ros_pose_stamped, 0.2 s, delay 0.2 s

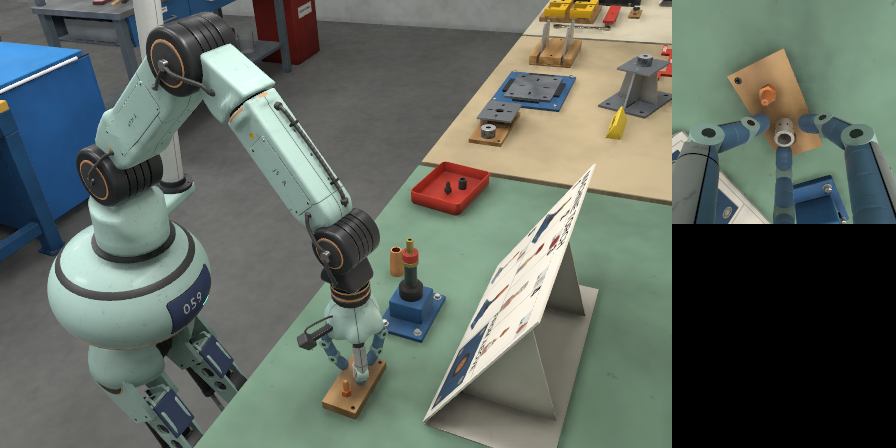R 495 -135 40, 0 0 -100, -52 86 0, 33, tips 0 -25 147, 21 13 146, -21 12 147. Base. Camera 802 -795 803, -36 75 -55, 92 38 -9
pose: {position: {x: 0.4950, y: -0.1349, z: 0.0402}, orientation: {x: -0.268, y: 0.963, z: 0.001, w: 0.000}}
gripper: {position: 0.0335}
thumb: {thumb_x: 0.0000, thumb_y: -0.0248, thumb_z: 0.1467}
index: {index_x: 0.0212, index_y: 0.0127, index_z: 0.1464}
middle: {middle_x: -0.0214, middle_y: 0.0124, middle_z: 0.1466}
base: {forward: 0.0000, left: 0.0000, turn_left: 0.000}

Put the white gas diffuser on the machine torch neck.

pose: {position: {x: 0.4953, y: -0.1346, z: 0.0400}, orientation: {x: -0.268, y: 0.963, z: 0.000, w: 0.001}}
gripper: {position: 0.0259}
thumb: {thumb_x: 0.0000, thumb_y: -0.0201, thumb_z: 0.1457}
index: {index_x: 0.0173, index_y: 0.0099, index_z: 0.1454}
middle: {middle_x: -0.0170, middle_y: 0.0096, middle_z: 0.1456}
